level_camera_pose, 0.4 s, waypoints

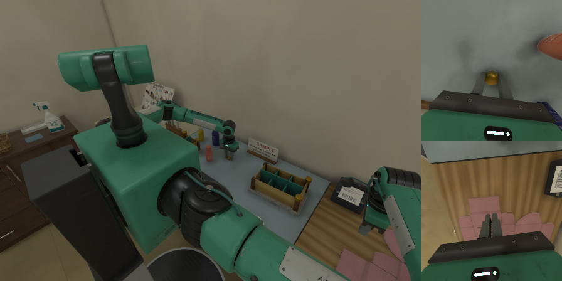R 442 592 337, 0 100 1, 62 -1 78, 4. L 69 758 921, 0 100 1, -78 0 63, 29. Base. Camera 772, -3 56 83, 100 6 0
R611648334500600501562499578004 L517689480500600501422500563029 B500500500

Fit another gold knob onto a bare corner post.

R611648334500600500563500578007 L523681475500600501422499563000
